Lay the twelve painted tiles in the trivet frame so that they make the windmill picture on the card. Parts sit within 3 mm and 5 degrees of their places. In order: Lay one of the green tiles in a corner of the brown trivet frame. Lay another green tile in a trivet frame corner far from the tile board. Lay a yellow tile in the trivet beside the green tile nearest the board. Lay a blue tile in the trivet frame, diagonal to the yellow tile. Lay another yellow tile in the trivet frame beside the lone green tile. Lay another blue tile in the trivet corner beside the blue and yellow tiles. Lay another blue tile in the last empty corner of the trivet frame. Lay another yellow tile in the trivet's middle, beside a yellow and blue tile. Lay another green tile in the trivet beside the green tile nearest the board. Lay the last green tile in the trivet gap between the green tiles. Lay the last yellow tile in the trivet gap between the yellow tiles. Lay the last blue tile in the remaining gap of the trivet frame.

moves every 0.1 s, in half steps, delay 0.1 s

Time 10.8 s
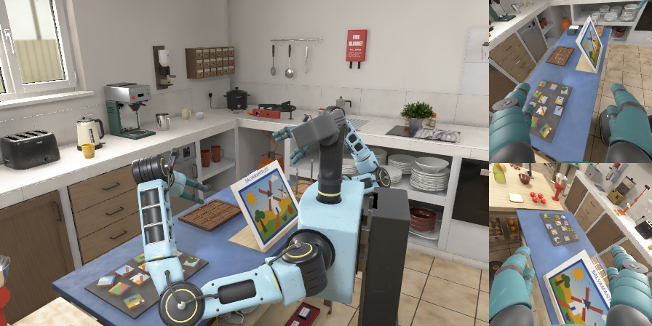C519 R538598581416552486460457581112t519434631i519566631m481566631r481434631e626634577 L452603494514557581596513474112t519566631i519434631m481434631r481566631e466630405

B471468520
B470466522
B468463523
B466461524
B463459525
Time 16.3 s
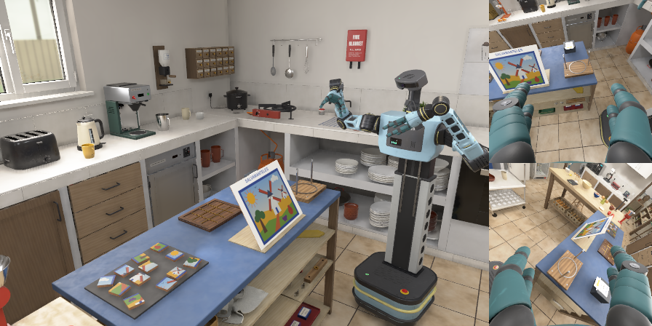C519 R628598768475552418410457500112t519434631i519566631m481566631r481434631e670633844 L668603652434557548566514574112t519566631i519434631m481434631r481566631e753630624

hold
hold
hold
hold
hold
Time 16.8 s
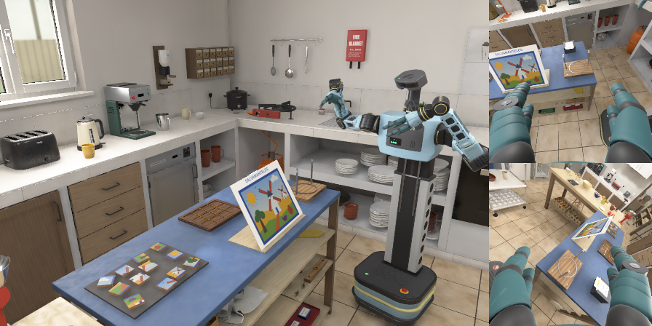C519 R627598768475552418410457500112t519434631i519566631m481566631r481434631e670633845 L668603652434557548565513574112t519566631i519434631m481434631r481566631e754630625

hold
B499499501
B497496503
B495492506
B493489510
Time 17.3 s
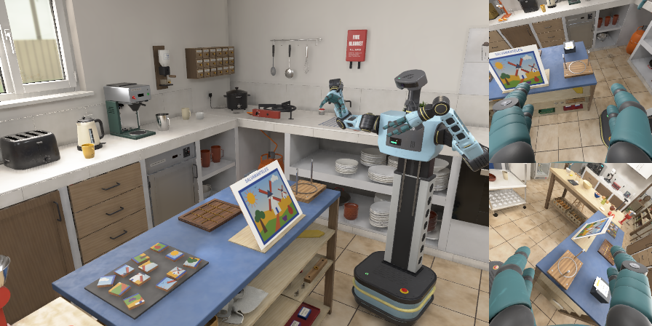C519 R627598768476552418410457499112t519434631i519566631m481566631r481434631e669633846 L669603653433557548565513575112t519566631i519434631m481434631r481566631e754630627

B491486512
B489482515
B487479517
B484476520
B482473523
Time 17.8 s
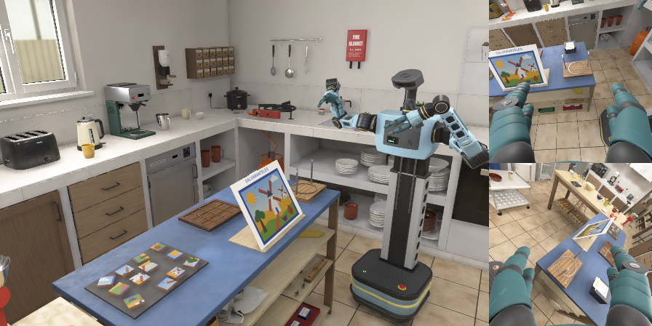C519 R624598773480552417410457495112t519434631i519566631m481566631r481434631e661634853 L672603660431557544561513578112t519566631i519434631m481434631r481566631e759630639

B481470526
B479467528
B477463530
B476460533
B474458535
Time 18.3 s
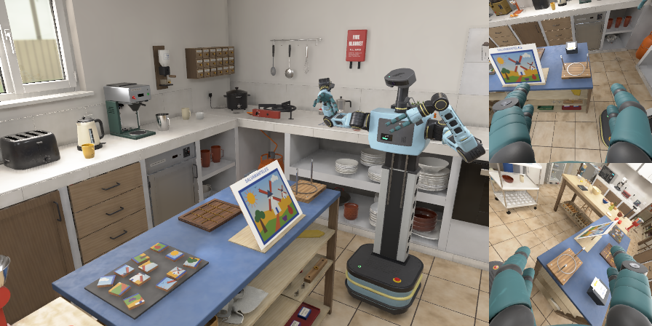C519 R618598781488552415411457486112t519434631i519566631m481566631r481434631e645633865 L677603673427557537553513584112t519566631i519434631m481434631r481566631e765630663

B472456537
B471453539
B470450541
B469448543
B467446545
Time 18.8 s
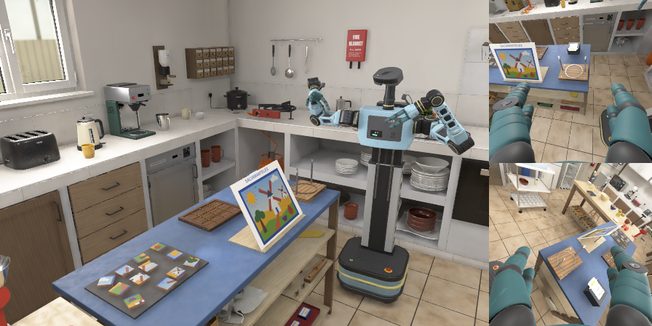C519 R609598791499552415413457475112t519434631i519566631m481566631r481434631e628633876 L681603691423557528542514590112t519566631i519434631m481434631r481566631e770630689

B466444547
B465442548
B464440550
B463438551
B462437552
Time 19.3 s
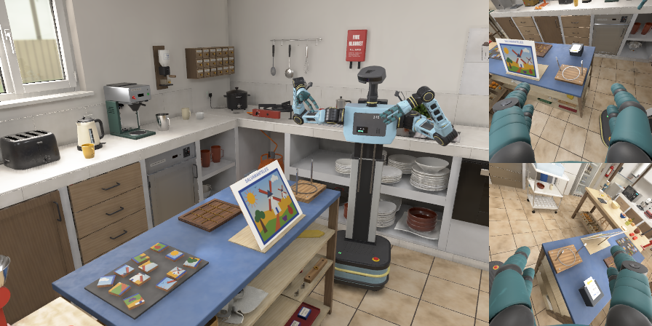C519 R593598803515552416420457459112t519434631i519566631m481566631r481434631e592633891 L682603718419557512524513596112t519566631i519434631m481434631r481566631e770630737

B462436553
B461435554
B461433555
B460433555
B460432556
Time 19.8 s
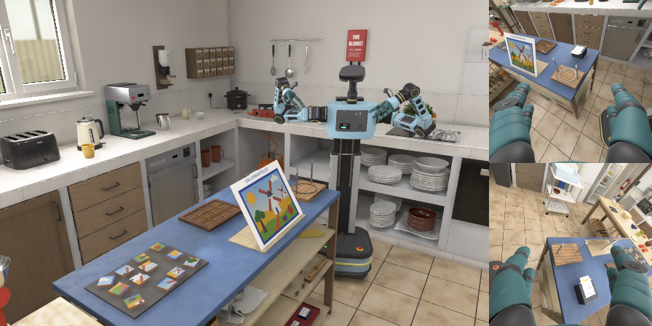C519 R575598811532552421429457444112t519434631i519566631m481566631r481434631e556633897 L679603746418557496505514599112t519566631i519434631m481434631r481566631e761630782

B459432556
B459432556
B459432556
B460431557
B460432557
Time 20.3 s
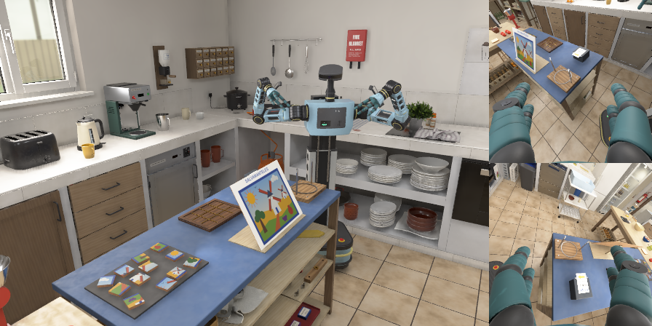C519 R554598817547552429442457431112t519434631i519566631m481566631r481434631e518633897 L669603774421557480485514598112t519566631i519434631m481434631r481566631e742630826

B460433556
B460433555
B461433554
B461435553
B462436553
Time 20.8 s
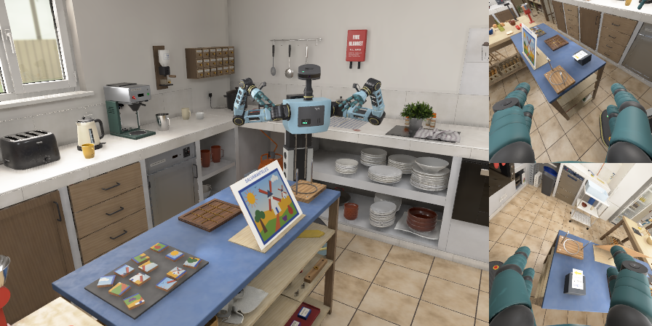C519 R533598818560552440457457420112t519434631i519566631m481566631r481434631e482633889 L654603799426557464465514593112t519566631i519434631m481434631r481566631e716630864

B463438552
B464439551
B464441549
B465442548
B466444546
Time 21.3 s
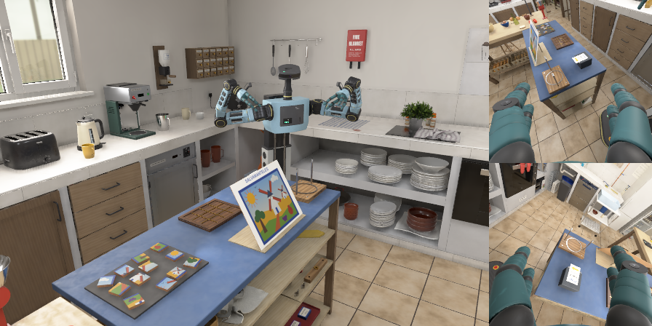C519 R514598814571552452473457414112t519434631i519566631m481566631r481434631e451633876 L637603818434557451449514585112t519566631i519434631m481434631r481566631e685630894

B467446544
B469449542
B470451541
B472454539
B473456537
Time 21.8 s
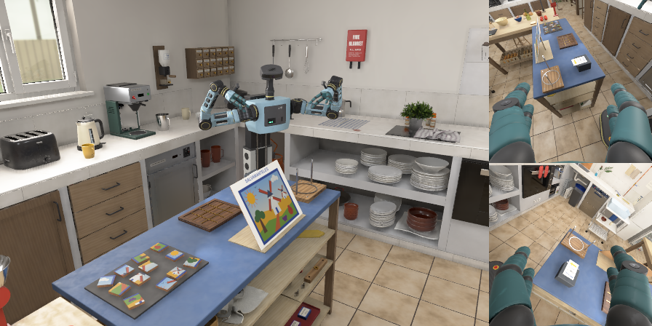C519 R498598809577552463486457411112t519434631i519566631m481566631r481434631e427633860 L619603832443557442436514576112t519566631i519434631m481434631r481566631e656630914

B475459534
B476462532
B478465529
B479467527
B481470525
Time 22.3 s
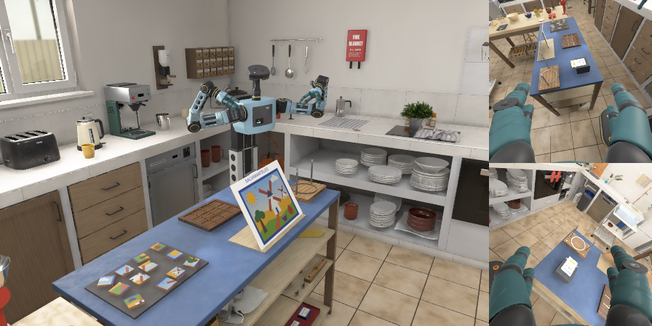C519 R487598803581552473497457410112t519434631i519566631m481566631r481434631e411633847 L604603840450557435428514568112t519566631i519434631m481434631r481566631e632630926

B483474522
B485477519
B487480517
B490483514
B492487511
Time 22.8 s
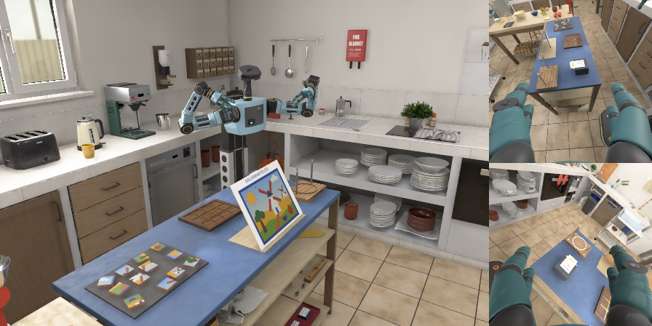C519 R481598800583552478503457410112t519434631i519566631m481566631r481434631e404633839 L595603845455557432423514563112t519566631i519434631m481434631r481566631e620630931

B494490508
B495494506
B498497503
hold
hold
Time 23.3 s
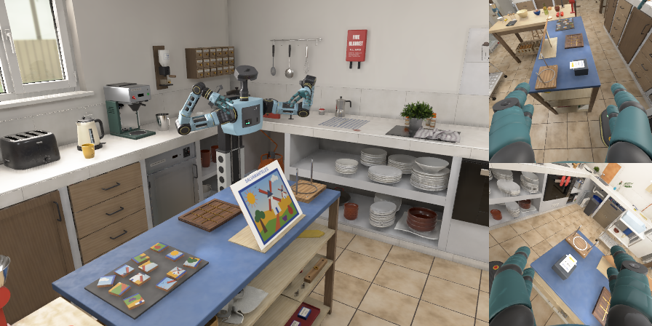C519 R479598798583552481506457410112t519434631i519566631m481566631r481434631e400633835 L592603846456557431422514561112t519566631i519434631m481434631r481566631e614630933

hold
hold
hold
hold
B500497500
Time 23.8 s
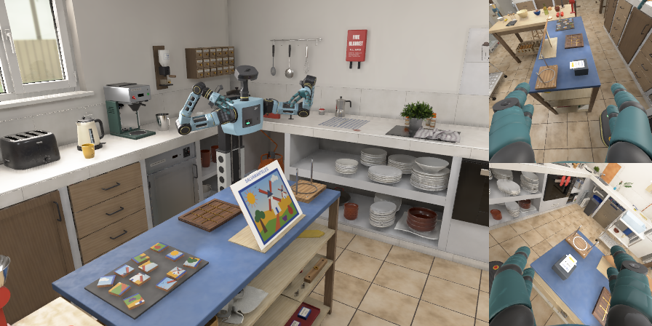C519 R479598798583552481506457410112t519434631i519566631m481566631r481434631e400633835 L592603846456557431422513561112t519566631i519434631m481434631r481566631e614630933

B499493501
B498489502
B498485503
B497481504
B496477504
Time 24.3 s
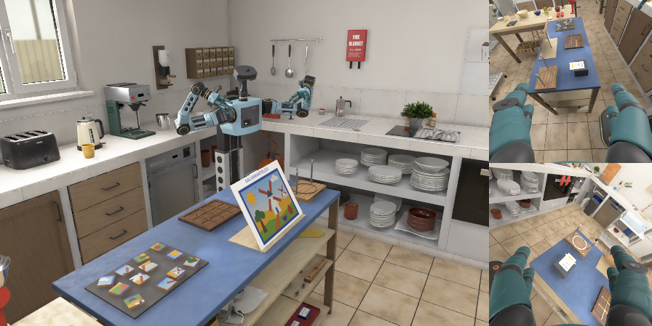C519 R476598795583552481506457410112t519434631i519566631m481566631r481434631e396633830 L589603844457557430421514560112t519566631i519434631m481434631r481566631e609630930

B496473505
B496468506
B495464506
B494461506
B494458507
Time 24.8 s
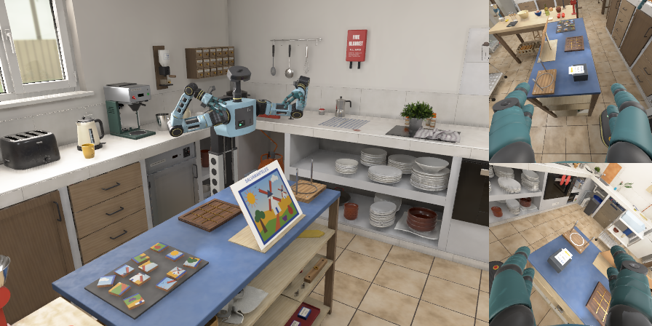C519 R467598786584552483508457410112t519434631i519566631m481566631r481434631e387633821 L579603837458557430420513559112t519566631i519434631m481434631r481566631e598630924

B494454509
B493451509
B493448509
B492445509
B492443510
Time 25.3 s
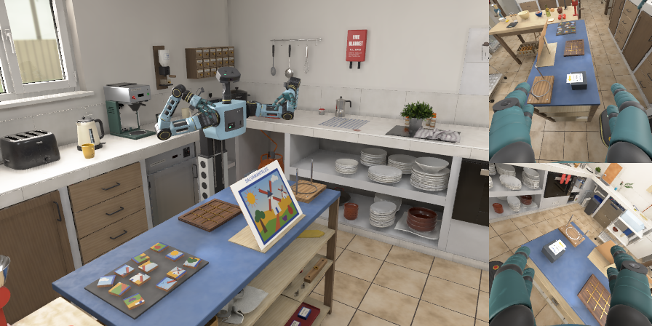C519 R450598768584552485511457410112t519434631i519566631m481566631r481434631e367633798 L560603822460557428418513556112t519566631i519434631m481434631r481566631e574630908

B492440511
B492438511
B491436512
B491434512
B491432512
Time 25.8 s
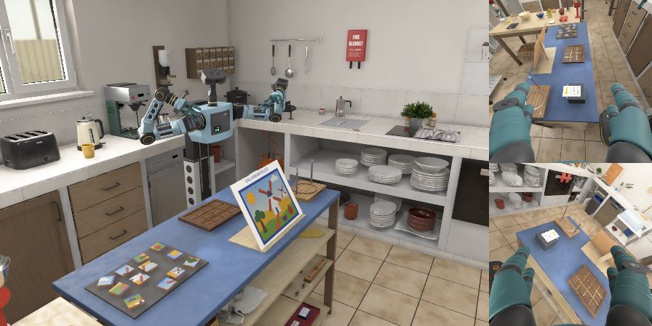C519 R431598745585552489514457411112t519434631i519566631m481566631r481434631e346633771 L539603804463557427416513553112t519566631i519434631m481434631r481566631e549630890

B490431512
B490430512
B490429513
B491429513
B490429513
